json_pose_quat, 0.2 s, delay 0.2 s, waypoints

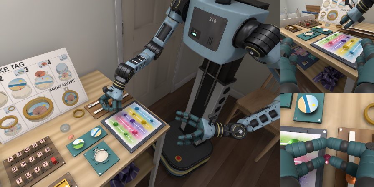R 610 -36 863, 59 21 -78, 35 -94 1, 0, tips 19 -6 107, 19 6 107, -19 11 109, -19 -11 110. L 383 241 924, 82 -57 -7, -57 -82 -2, 112, tips 19 66 131, 19 -66 131, -19 -66 131, -19 66 131. Base. Camera 762 541 1500, -38 -64 -66, -88 48 4
{"right": {"position": [0.610, -0.036, 0.863], "rotation": [0.056, -0.929, -0.167, -0.325], "gripper": 0.000, "thumb": [0.019, -0.006, 0.107], "index": [0.019, 0.006, 0.107], "middle": [-0.019, 0.011, 0.109], "ring": [-0.019, -0.011, 0.110]}, "left": {"position": [0.383, 0.241, 0.924], "rotation": [0.197, 0.697, -0.224, 0.652], "gripper": 0.112, "thumb": [0.019, 0.066, 0.131], "index": [0.019, -0.066, 0.131], "middle": [-0.019, -0.066, 0.131], "ring": [-0.019, 0.066, 0.131]}, "base": [0.000, 0.000, 0.000]}

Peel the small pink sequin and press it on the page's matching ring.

{"right": {"position": [0.574, 0.050, 0.858], "rotation": [0.080, -0.918, -0.241, -0.304], "gripper": 0.001, "thumb": [0.019, -0.007, 0.109], "index": [0.019, 0.007, 0.107], "middle": [-0.019, 0.008, 0.107], "ring": [-0.019, -0.008, 0.108]}, "left": {"position": [0.382, 0.241, 0.925], "rotation": [0.197, 0.696, -0.224, 0.653]}}
